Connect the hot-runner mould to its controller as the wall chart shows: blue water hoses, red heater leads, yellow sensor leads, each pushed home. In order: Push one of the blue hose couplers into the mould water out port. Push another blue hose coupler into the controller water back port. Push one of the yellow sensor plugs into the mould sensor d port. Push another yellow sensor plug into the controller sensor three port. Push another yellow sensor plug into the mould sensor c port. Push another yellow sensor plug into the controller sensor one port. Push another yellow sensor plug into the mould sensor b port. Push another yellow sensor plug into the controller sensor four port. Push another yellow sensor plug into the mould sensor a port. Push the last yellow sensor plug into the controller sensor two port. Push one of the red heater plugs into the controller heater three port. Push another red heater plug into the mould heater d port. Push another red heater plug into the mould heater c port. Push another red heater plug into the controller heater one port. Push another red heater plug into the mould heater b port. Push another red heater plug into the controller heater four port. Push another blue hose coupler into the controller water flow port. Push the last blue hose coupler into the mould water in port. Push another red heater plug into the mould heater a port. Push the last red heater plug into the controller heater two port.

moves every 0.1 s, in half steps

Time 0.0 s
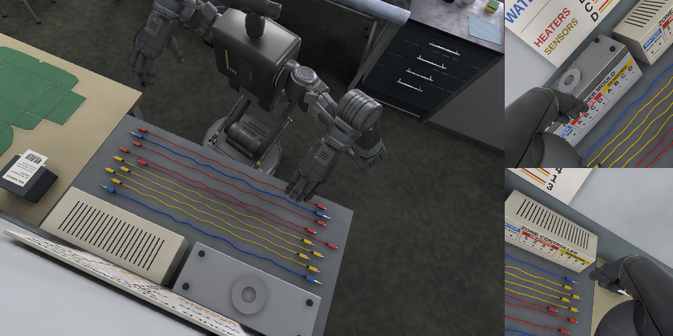C564 R456635374499600500441500419096t515488623i521606624m504606625r487607622l472604602e424618452 L547658315500600500559500581096t515512623i521394624m504394625r487393622l472396602e605672345

R500498504 L500498504
B500504506
B499514520
B497526539
R511498496 L511500496 B496537554
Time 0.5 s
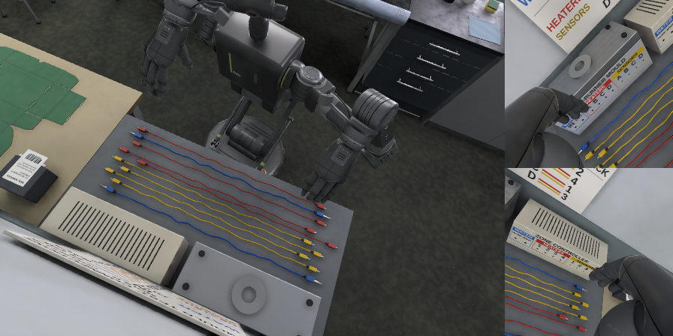C564 R466635366500600500447500415096t515488623i521606624m504606625r487607622l472604602e429618444 L562658314501600500553500585096t515512623i521394624m504394625r487393622l472396602e615672347

B495542562
B496541560
B496533550
L487492509 B498522533
hold
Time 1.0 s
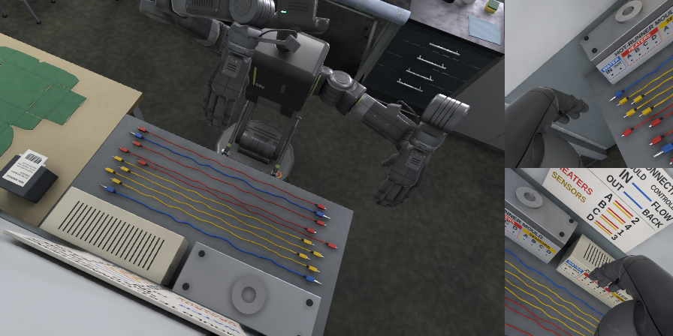C564 R500635349499600501462500408096t515488623i521606624m504606625r487607622l472604602e449618418 L603659314500600500538500593096t515512623i521394624m504394625r487393622l472396602e650672356

hold
hold
hold
hold
hold
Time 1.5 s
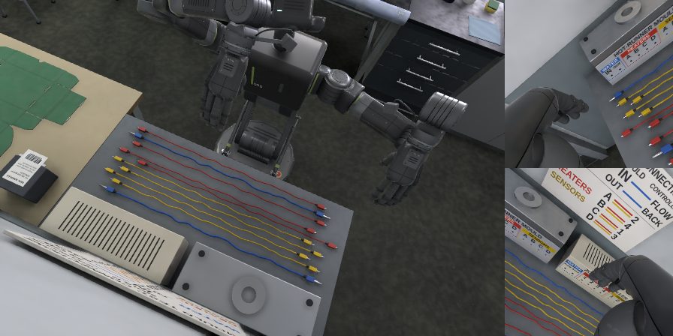C564 R499635349499600500462500408096t515488623i521606624m504606625r487607622l472604602e450618417 L602658314500600500538500593096t515512623i521394624m504394625r487393622l472396602e651672357

hold
hold
hold
hold
hold
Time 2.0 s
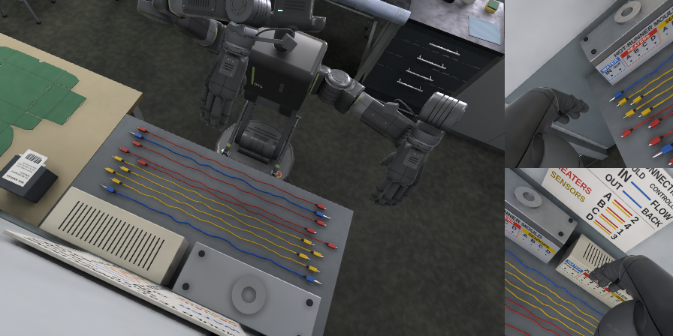C564 R498635349499600500462500408096t515488623i521606624m504606625r487607622l472604602e450618418 L602658314500600500538500593096t515512623i521394624m504394625r487393622l472396602e651672357

hold
R498498504 Lm500503500
Li498500500m500520498r500513502l500503502
Li496500500m500547483r501546492l502524507
Li495500500m502554459r502560468l506556494
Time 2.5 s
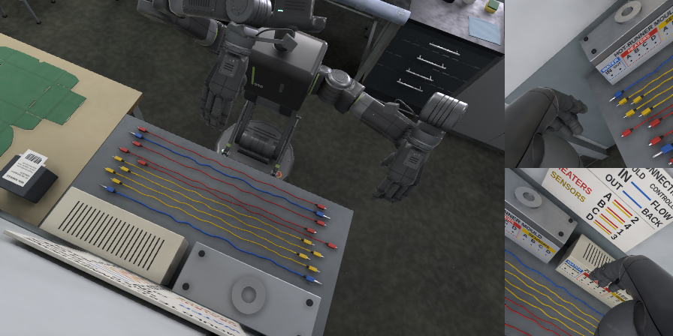C564 R498635349499600500462500408096t515488623i521606624m504606625r487607622l472604602e450618418 L602658314500600500538500593084t515512623i518395624m504433614r488429618l473414609e651672357

Lm503536455r502546450l507559464
Li498500500m502513470r502518458l504534454
Lr501503478l501506469
Lm500501496l500499488
Lm500500499
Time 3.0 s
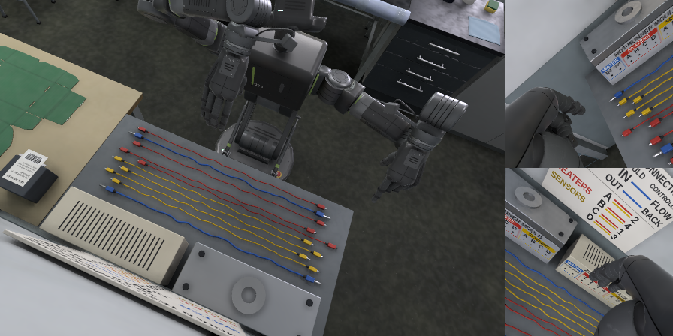C564 R498635349499600500462500408096t515488623i521606624m504606625r487607622l472604602e450618418 L602658314500600500538500593072t515512623i515394624m506457574r490460568l478461562e651672357

Rm500497500 Lr500500498l500500498
Ri498500500m500480498r500487501l500497502 Ll500500498
Ri496500500m500453483r500460494l502476507
Ri495500500m502446459r502440468l506444494
Rm503464455r503452451l507441464
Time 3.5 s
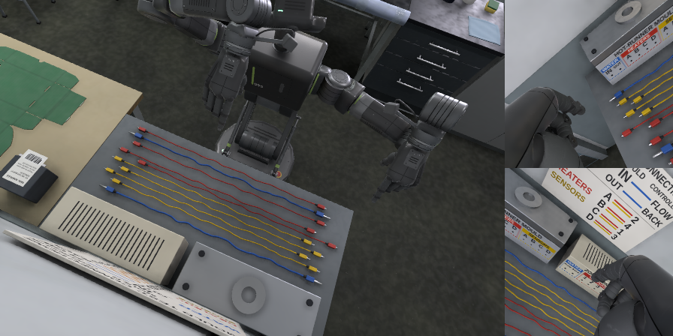C564 R498635349499600500462500408074t515488623i516605624m505549594r488550601l476558603e450618418 L602658314500600500538500593072t515512623i515394624m506456575r490460566l478461560e651672357

Ri498500500m502487470r502479456l504466454
Rr501496477l501494469
Rm500499496l500501488
Rm500500499
Rr500500499
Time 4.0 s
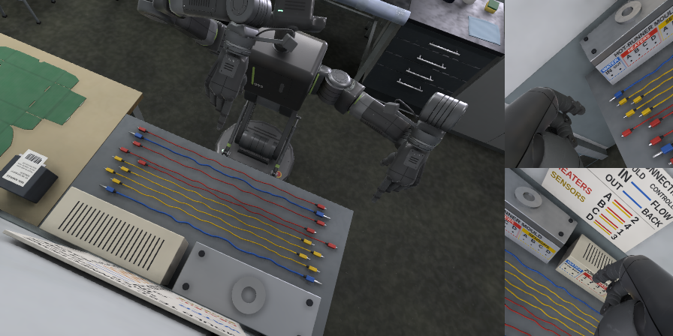C564 R498635349499600500462500408072t515488623i515606624m506543574r490540567l479539561e450618418 L602658314500600500538500593072t515512623i515394624m506456575r490460566l478461559e651672357

R504500502500500496500l500500498
R510506498499498488500
R516510494501498480500
R522514491500498473500e486514493
R529516490501498465500e483516494
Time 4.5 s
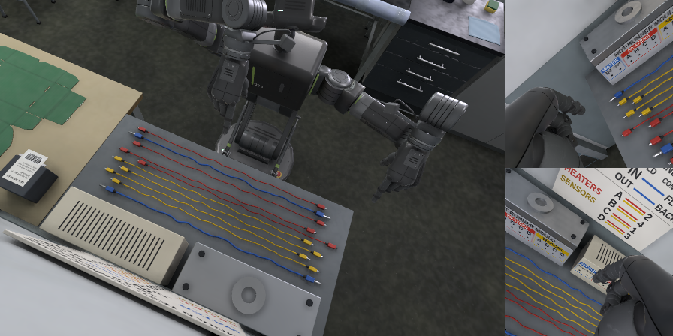C564 R502637348512599501463505407072t515488623i515606624m506544575r490540567l478539559e448620416 L602658314500600500538500593072t515512623i515394624m506456575r490460566l478461559e651672357

R538516490501498456500e479522492
R545516490503498448500e472530489
R552512489505500438500e469536487
R554504490507502430500e466538488
R554496493511506423500e464544487
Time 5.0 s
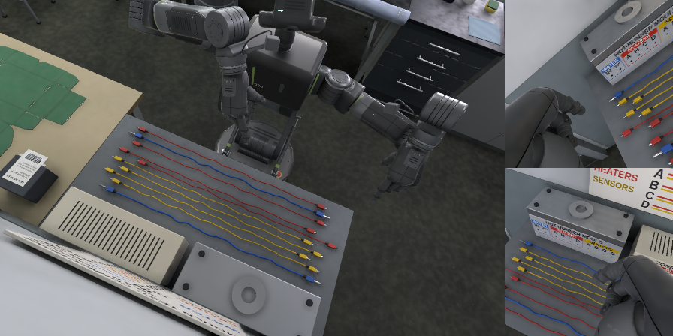C564 R514640345550586504469522408072t515488623i515606624m506544575r490540567l478539559e442626414 L602658314500600500538500593072t515512623i515394624m506456575r490460566l478461559e651672357

R552484494517508415500e461550488
R546472493522512408500e460556487
R537458489527516402500e458560491
R522444486533518394500e457564493
R501434480541522389500e454570498
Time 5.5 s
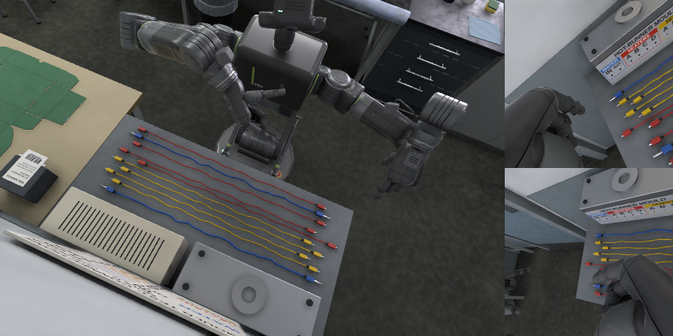C564 R526629342598520506493559419072t515488623i515606624m506544575r490540567l478539559e433639412 L602658314500600500538500593072t515512623i515394624m506456575r490460566l478461559e651672357

R475428473548524383500e454572502
R448428461553524381500e459574502
R417432451557526377500
R387446439563526375500
R358466431567528370500
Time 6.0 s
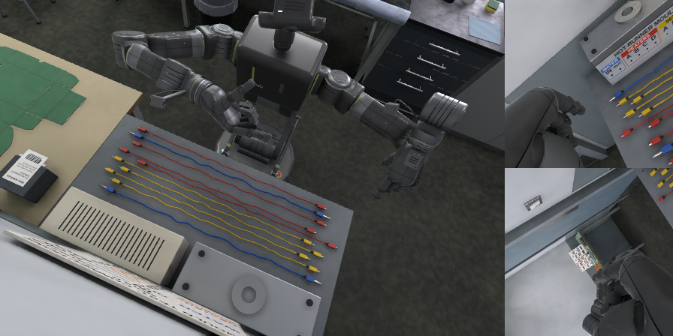C564 R512613331578441479540573445072t515488623i515606624m506544575r490540567l478539559e423656413 L602658314500600500538500593072t515512623i515394624m506456575r490460566l478461559e651673357

R332494425570528369500
R314528426571528368500
R300564430571530368500
R298604440568532368500
R299634456564536371500
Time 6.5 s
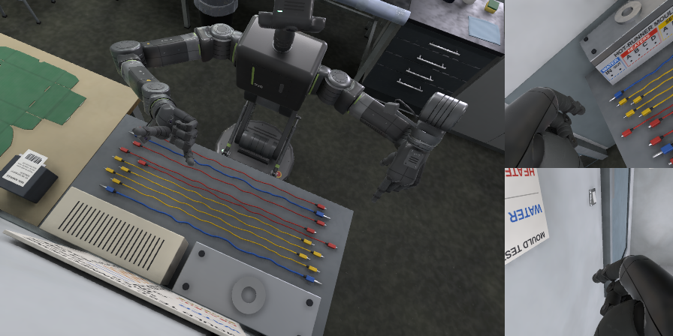C564 R462625311480437425589520459072t515488623i515606624m506544575r490540567l478539559e415673420 L602658314500600500538500593072t515512623i515394624m506456575r490460566l478461559e651673357

R308662474563540375500
R326670496557544383500
R345666516549550395500e489544537
R367646531541554411500e493530528
R385616544535558428500
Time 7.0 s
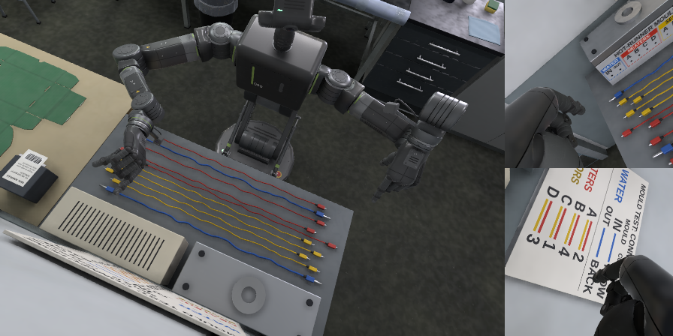C564 R426662311429506430567474430072t515488623i515606624m506544575r490540567l478539559e412686429 L602658314500600500538500593072t515512623i515394624m506456575r490460566l478461559e651672357

R402590551530558443500
R416568555524558454500
R427554558523554462500
R440544564521552466500
R450538567521550470500
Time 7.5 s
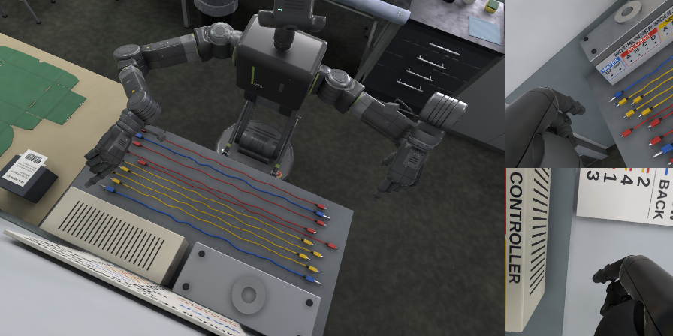C564 R405682327417550475514475404072t515488623i515606624m506544575r490540567l478539559e411687430 L602658314500600500538500593072t515512623i515394624m506456575r490460566l478461559e651672357

R462534566520546472500
R470530563518542476500
R478526560517538479500
R483524558516536481500
R487520554514532485500
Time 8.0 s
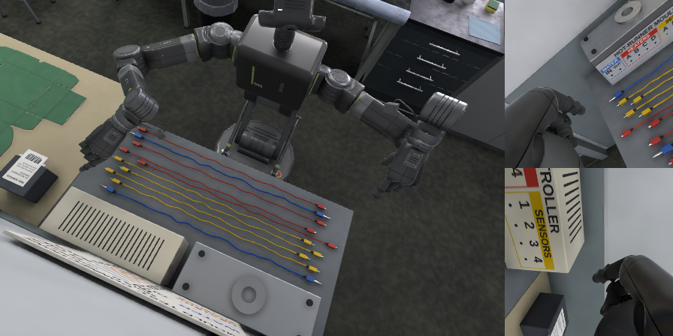C564 R399690342425566509480490403072t515488623i515606624m506544575r490540567l478539559e412686430 L602658314500600500538500593072t515512623i515394624m506456575r490460566l478461559e651672357

R493516548513528486500
R495512542512522488500
R499508535510518489500
R498504528508514493500
R499502520504510495500
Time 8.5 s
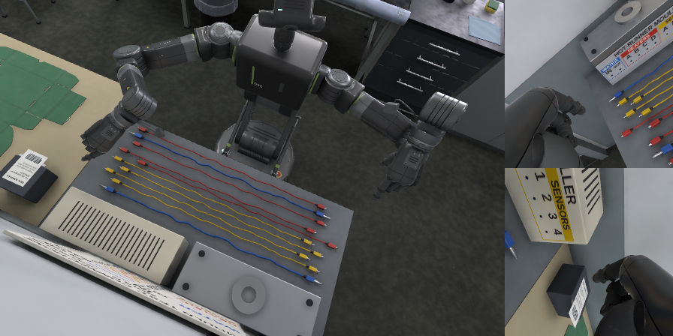C564 R398692350433570524465499406072t515488623i515606624m506544575r490540567l478539559e412686429 L602658314500600500538500593072t515512623i515394624m506456575r490460566l478461559e651672357

R499500511503506499500
hold
hold
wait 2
R500498504
R500496504
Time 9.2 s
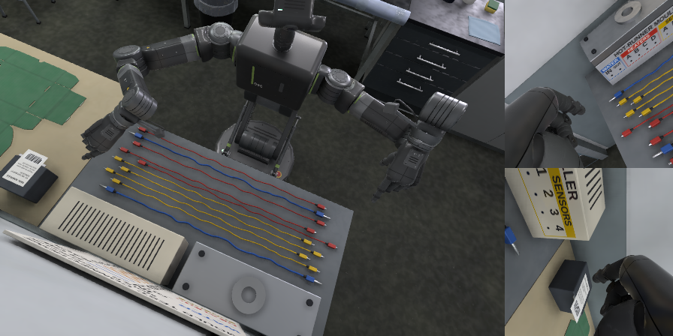C564 R398693351434570527462500407072t515488623i515606624m506544575r490540567l478539559e412686429 L602658314500600500538500593072t515512623i515394624m506456575r490460566l478461559e651672357

hold
hold
hold
R503504495t500504501i500497501 L487508485498500495500t500496501i500503501
R506510487t500509502i500491502 L473520465494500488500t500491502i500509502e488494488
R510520474t500512501i500489501 L456536439492500480500t500488501i500511501e482490482
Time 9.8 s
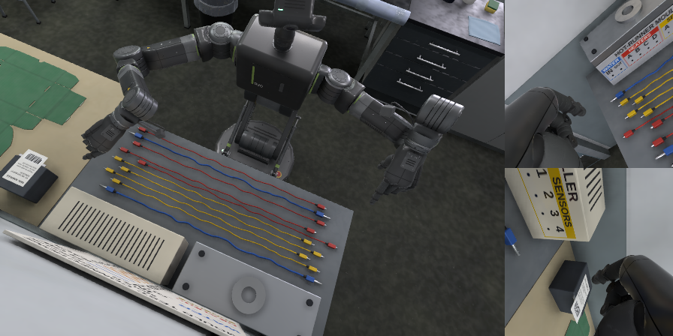C564 R399693350434570527462500407065t515492624i515601625m506544575r490540567l478539559e412686428 L600660311503600499538500593065t515508624i515399625m506456575r490460566l478461559e650672356

R512526466t500513500i500488500 L450546425489500477500t500487500i500512500e476492477
R515530460t500510500i500489500 L444556418490500475500t500490500i500511500
R513534460t500510500i500488500 L446566414488500474500t500489500i500512500
R510536461500498500500t500512500i500488500 L446576414487500476500t500488500i500512500
R506536461t500511500i500488500 L450582416487500476500t500489500i500512500
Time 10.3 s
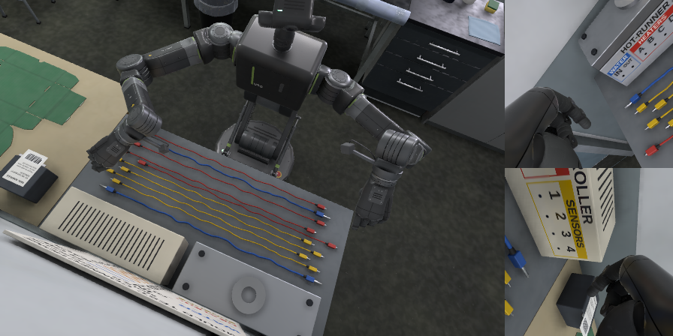C564 R402701341434570527462501407036t515511625i515581625m506544575r490540567l478539559e416689421 L589674292523597491538499593036t515489625i515419625m506456575r490460566l478461559e641673348

R505536462t500510500i500488500 L452588419487500476500t500490500i500512500
R504538464t500509500i500488500 L454590420487500476500t500491500i500512500
R503540466t500509500i500495500 L455598423487500476500t500491500i500505500e454528471
R500540467t500505500i500498500 L455602423488500474500t500495500i500502500e446532469
R500542467498498499500t500509497i501489497m500500498r500501498l501500499 L455602427488500474500t500491497i501511497m500500499r500500499l501500499e440540469
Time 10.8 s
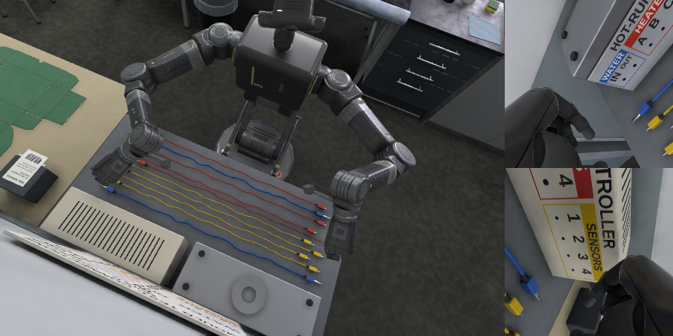C564 R402710332434570527463501407015t515525625i515568626m506544575r490540567l478539559e419693415 L579695272541590483537500593015t515475625i515432626m506456575r490460566l478461559e630679341

R499544470t500502500i500497500m500500499r500501500l501500500 L457602433486500473500t500498500i500503500r499500500l501500500e434544470
R497546474t500505499i500496499r500501500 L461602439486500473500t500493499i500505499r499500500e436542476
R495542478t501517495i502486495m500500498r500500498l500501498 L466598446485500471500t501482495i502515495m500500497r500499498l500499498
R497540483t500501500i499500500m500500501r500499500l500500501 L474594457487500472500t500499500i500501500m500500501r501500500l500500501
R497538488t500494502i499507502r500500501l500500501 L480586468486500473500t500507502i499492502l500500501
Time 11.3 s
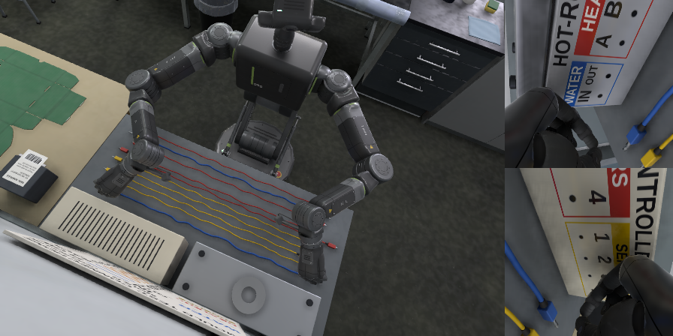C564 R402721326434570527463501407000t516538621i517554622m506544573r490540565l479539558e423697411 L571718257560576476537500593000t516461622i517446622m506456572r490459565l479461558e616688335

R497532492t499490503 L489564481490500484500
R501530498i499505501 L495542496495500493500
R502518501 L499518502
R503508504
R501498503
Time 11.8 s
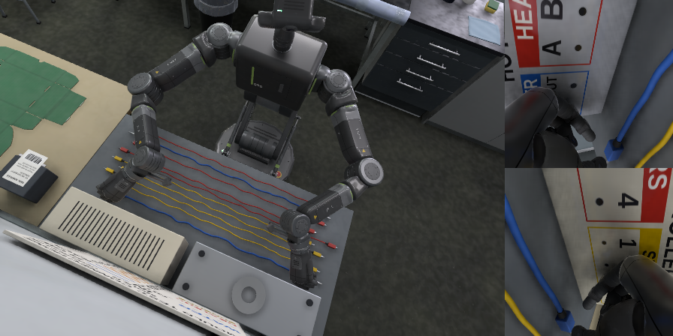C564 R401727324434570526464501407010t515529624i515564625m506544574r490540566l479539560e424700411 L570728255566570473537501593010t515471624i515436625m506456575r491460566l479461560e612693335

hold
hold
L501498503
hold
L503496504
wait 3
R499500506 L500500504
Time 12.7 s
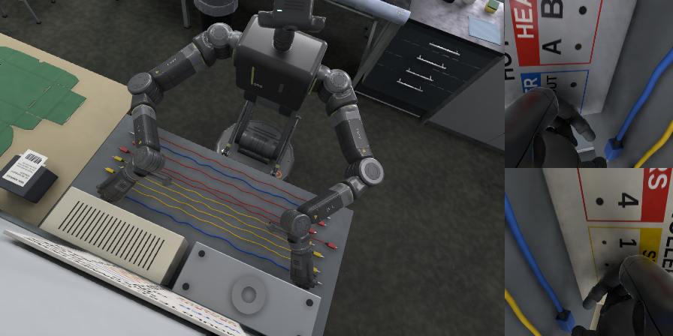C564 R401727324434570526464501407010t515529624i515564625m506544574r490540566l479539560e424700411 L570728255566570473537501593010t515471625i515436625m506456575r491460566l479461560e613693335

R500504509500502500500 L502504505
R499510511 L502510505
R500514509 L503516504
R501520507e497500501 L499522502
R502520505e500504500 L500524500
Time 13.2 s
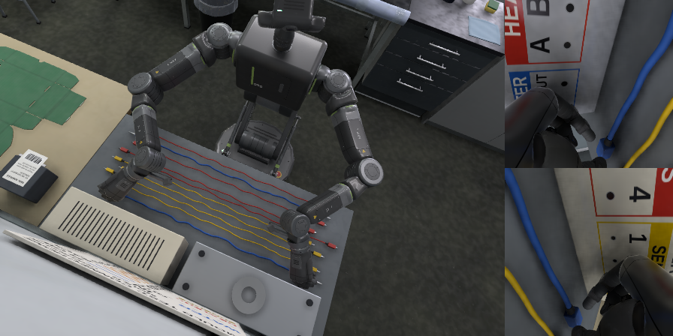C564 R401730326434570527463501407010t515529624i515565625m506544574r490540566l479539560e423701413 L570731255566570473537501593010t515471625i515436625m506456575r491460566l479461560e613694335

R501512503
L502504501
hold
R501498503
hold
Rt500506500i500496500 L499500502t500494500i500503500
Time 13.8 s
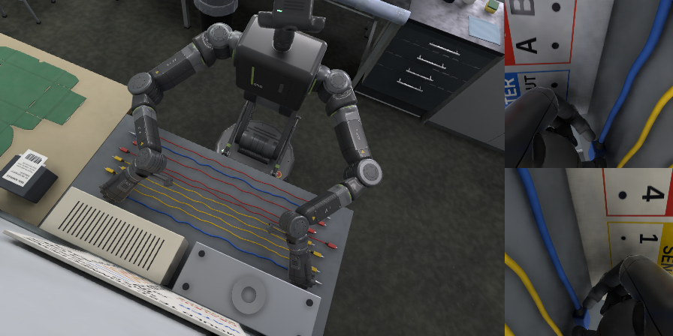C564 R402732326434570527463501407010t515529624i515564625m506544574r490540566l479539560e423701413 L570733255566570473537501593010t515471625i515436625m506456575r491460566l479461560e613695336

R500500500
Rt500505500i500495500 L501502503t499494500i500504500
R500502500t500505500i500495500 Lt499495500i500504501
Rt500502499i500498499 Lt500497499i500502499m500500499
R499498502t501507498i501495498m500500498r500500498l500500499 L501496503t501493497i501507497m500500498r499500499l500500498
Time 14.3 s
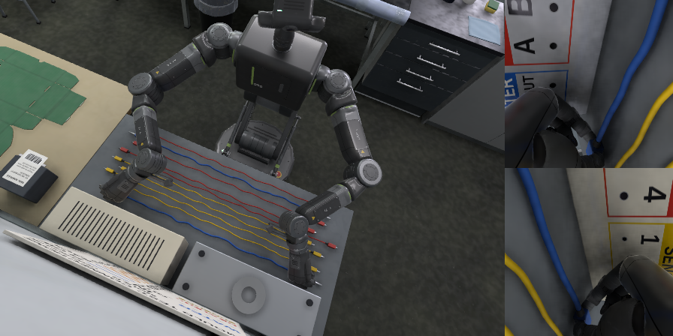C564 R402732326434570527463501407003t514533625i515560626m506544574r490540566l479539560e423701413 L570733255566570473537501593003t515465625i515438626m506456574r491460566l479461560e613695336

R501488503501494498500t502511496i502491496m500500497r500500497l500500497 L500488504500506500500t502489496i502511496m500500497r500500497l501500497
R506476505499484497500t502512496i502490497m500500497r500500497l501500497 L497474505503516504500m500500497r500500497
R517458506498468495500m500500497r500500497 L497458512503530508500m500500497r500500497l501499497e545476508
R534444508499456493500i501489497m500500497r500500497l501501498 L497444521506542512500m500500497r500500497
R557436505499446493500m500500497r500500497l500500498 L496436531508552511500m500500497r500500497l500500498
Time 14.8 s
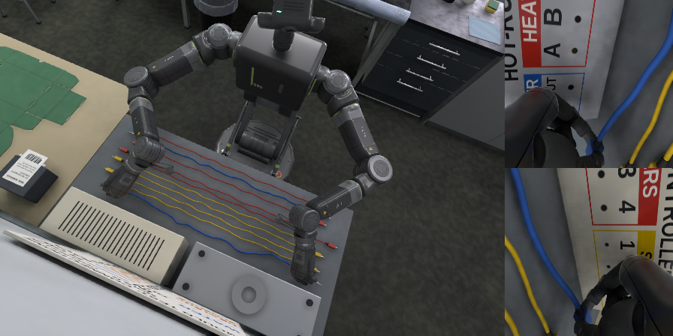C564 R405725326433573513483501401002t515535624i516560625m507544569r490540561l479540556e419700418 L569726257556574462555501583002t515465624i516439625m507456569r490460561l479460555e620692337

R584434501500440491500t502510497m500500497r500500497l500500498 L492432539509558509500m500500497r500500497l500500498
R605442493500438491500m500500497r500500497l500500498e486478520 L490438539509560509500
R620450487499440493500e496480500 L490446539507560508500m500500497r500499498l500499498
R628462479501444494500m500500497r500501498l500501498e506486483 L491458538506562505500
R631472472501446494500e513494469 L492470534505562503500m500500497r499499498l500499498
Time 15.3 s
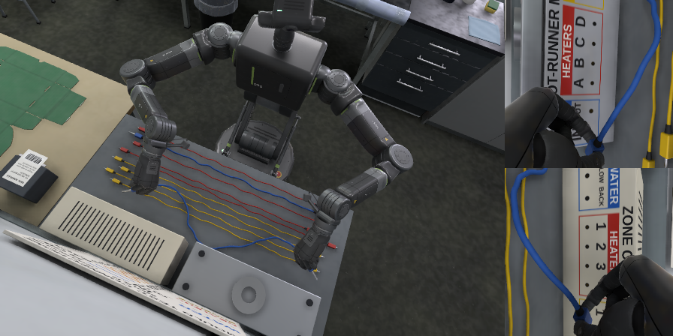C564 R431714323438576481531501405002t515535624i516560625m507544565r491541558l479540552e416695422 L566714265529579446588500548002t515465624i516439625m507456565r491459558l479459552e636686344

R630480465500446496500 L491484527505562503500
R629494462499444497500m500501498r499501499l500501499 L490498520504562502500
R618510459499442497500 L490510511499560502500m500499499r500498499
R601520456499438497500 L490522502496562503500
R573530455498438499500r500501499 L490528493495560502500
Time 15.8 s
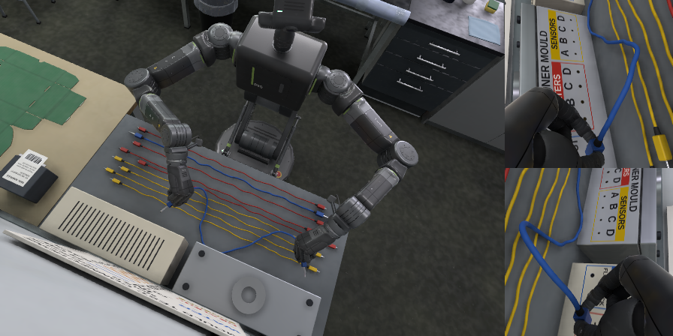C564 R459714312455577455571500429002t515535624i516560625m507545563r490542557l478541551e422696413 L562716268499579439600501500003t515465624i516439625m507455563r490457556l478459551e641686348

R545534462496438498500 L490532484494558504500
R519532469495444497500 L491530482494552504500
R501524476495450497500 L491524482491546505500
R492514480494464499500 L490514484491536505500
R490506484 L493506483
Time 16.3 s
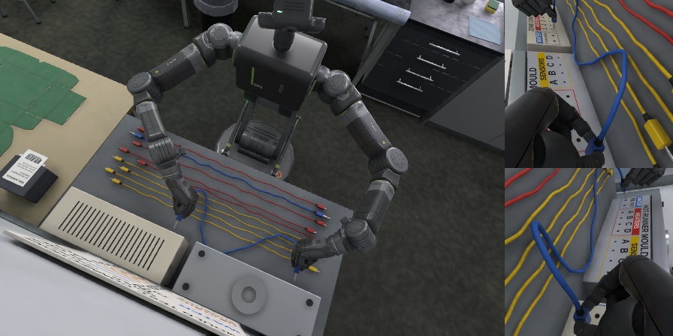C564 R463721305476576439592498461002t515535624i516560625m507545563r490542556l478542551e423699411 L559722263474575439593503464003t516465624i516439625m507455563r490457556l478459551e636692345

R492502489 L495500487
R496498494
R496498500500500500500 L497498501501500498500
R499496502 L498498504
hold
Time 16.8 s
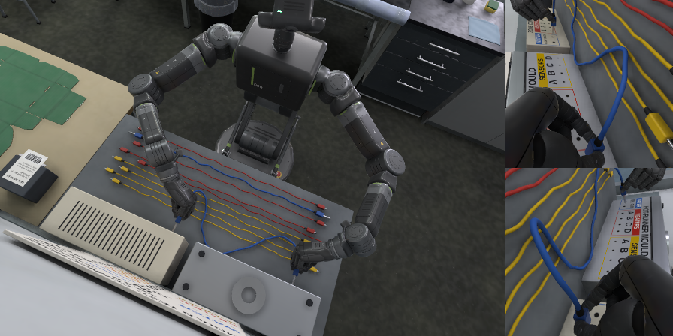C564 R463721303477575439593498462002t515535624i516560625m507545563r490542556l478542551e424699410 L558722262474575440593503463003t516465624i516439625m507455563r490457556l478459551e633693344

Li501511496l500499500
R496500503495500502500t502512497i502488496 L499496497504504497500t502489496i502512496
R494500504489500504500 L500496496508506497500t501488496
R491502505488500506500t502512496e493502514 L498496495508506497500
R492500503491502505500 L499496497506504496500
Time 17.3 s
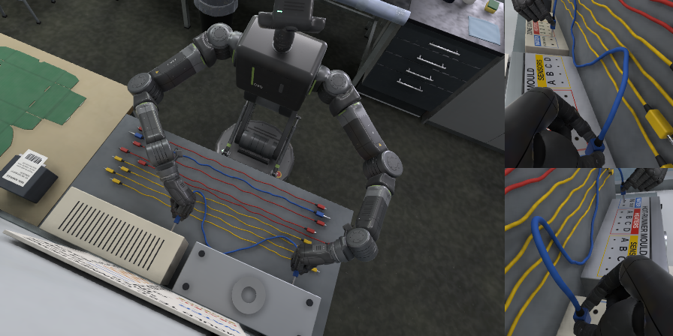C564 R461721303475571435593498462002t515535624i516560625m507545563r490542556l478542551e423700412 L558722261473578444592503461002t516464624i516440625m507455563r490457556l478458551e630692342

R493500497 L496496494
R494500490497500501500 L495500491503502499500
R492500485 L492498485
R494498484 L490498484
hold
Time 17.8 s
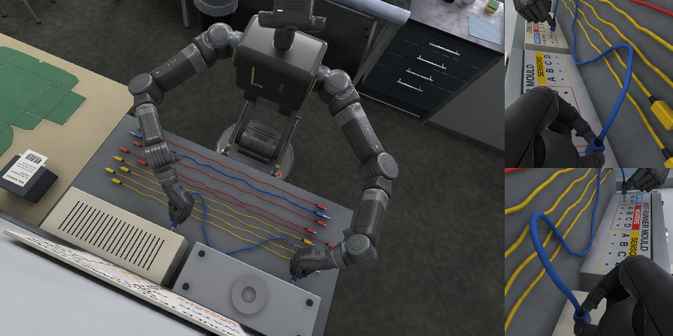C564 R460722300474570434593498462003t515535624i516560625m507545563r490542556l478542551e424700411 L557723257473579446591503460002t516464624i516440625m507455563r490457556l478458551e626692340

L496496498
hold
hold
R499498502
hold
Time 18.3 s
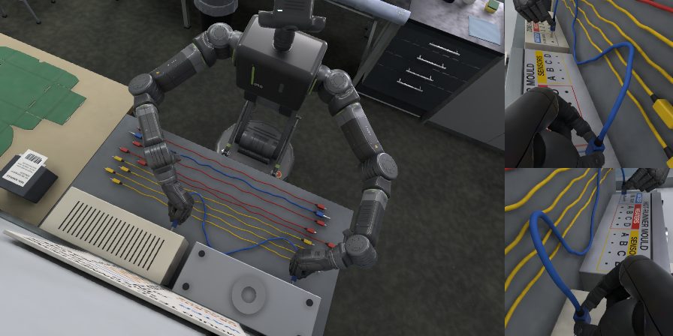C564 R460721300474570434593498462003t515535624i516560625m507545563r490542556l478542551e425700410 L557723257473579445591503460002t516464624i516440625m507455563r490457556l478458551e625692339

R498498499t504518494i503482493m500500501 L499498502t502482494i503518493r500500501l501501500
R495498496t505529488i505473487r500500501 L499498497t503472488i505527487m500500501l501501501
R493498492t505532485i506470484 L497498492t504469485i506530484
R492498489t505532485i506469484r500501500 L495496487i506531484m499500500r500500499
R488498488m500500499 L496496485m500500499l500499499
